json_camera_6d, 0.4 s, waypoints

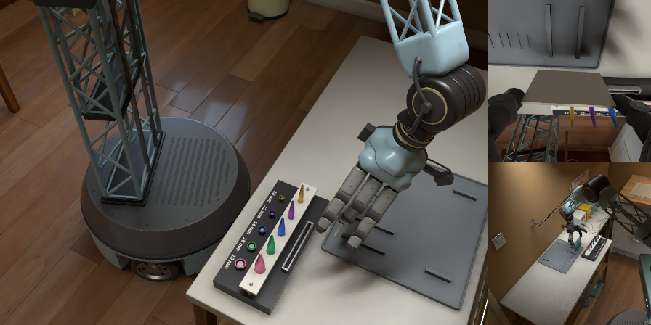R 216 54 939, -26 54 80, -49 65 -59, 109, tips 0 -68 176, 30 115 165, 0 65 178, -30 115 165. Base. Camera 881, 0 -66 -75
{"arm": {"position": [0.216, 0.054, 0.939], "rotation": [0.835, 0.543, -0.092, -0.486, 0.648, -0.587], "gripper": 0.109, "thumb": [0.000, -0.068, 0.176], "index": [0.030, 0.115, 0.165], "middle": [0.000, 0.065, 0.178], "ring": [-0.030, 0.115, 0.165]}, "base": [0.000, 0.000, 0.000]}

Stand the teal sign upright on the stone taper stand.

{"arm": {"position": [0.117, 0.060, 0.876], "rotation": [0.876, 0.368, -0.312, -0.483, 0.665, -0.570], "gripper": 0.094, "thumb": [0.000, -0.066, 0.176], "index": [0.030, 0.120, 0.161], "middle": [0.000, 0.062, 0.178], "ring": [-0.030, 0.116, 0.164]}, "base": [0.000, 0.000, 0.000]}
